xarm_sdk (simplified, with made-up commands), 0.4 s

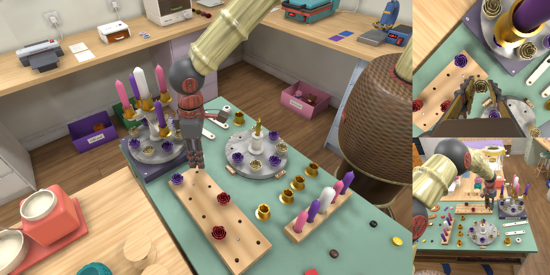R 664 370 87, 1 0 -100, 18 -98 0, 34. Camera 468 812 639, 25 -67 -70, -96 -28 -7
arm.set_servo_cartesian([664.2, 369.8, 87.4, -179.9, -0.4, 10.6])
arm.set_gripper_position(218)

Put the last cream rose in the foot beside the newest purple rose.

arm.set_servo_cartesian([624.7, 315.3, 98.9, -179.8, 0.0, -5.3])
arm.set_gripper_position(181)
